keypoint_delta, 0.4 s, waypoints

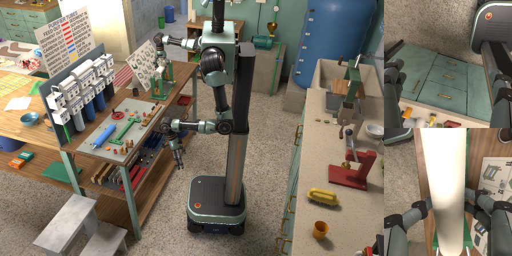R -244 1084 2125, 1 100 0, -97 1 25, 41, tips 0 -29 145, 12 29 147, -12 29 147. L -66 1216 1246, 35 92 -20, 13 16 98, 126, tips 0 75 145, 12 -74 147, -12 -74 147. Base. Camera 1293, -1 62 78, 100 1 0

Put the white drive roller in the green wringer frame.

R500588501485501507513500499t500526491i500478494m500478494 L501500499500500501500500501 B500500500
